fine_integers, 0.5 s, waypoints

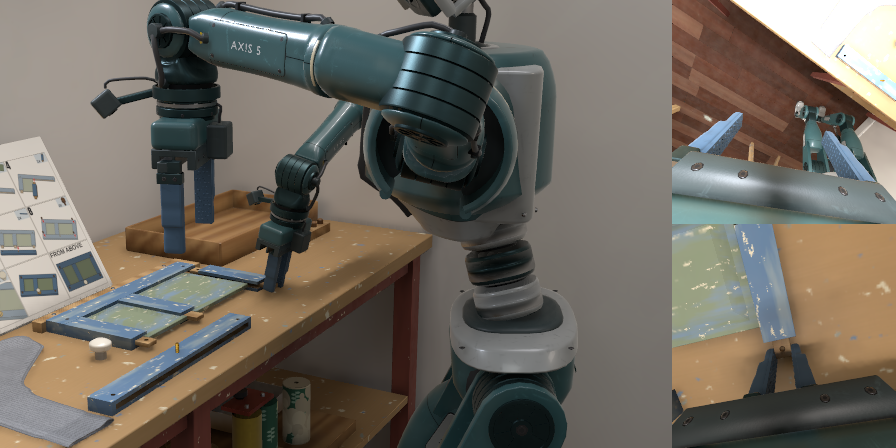R 346 -294 17, 21 -7 -97, -34 -94 0, 21. L 310 379 303, 0 0 -100, 0 -100 0, 110. Base. Camera 32 1378 583, 12 -96 -26, -99 -12 1
34600,-29433,1698,30388,-5315,3449,2108,31049,37923,30338,-31414,1,-3,11000,0,0,0

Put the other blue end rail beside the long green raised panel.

34900,-28715,1605,30446,-5296,3421,47,30993,37849,30370,-31404,6,-3,11000,-9,-6,0
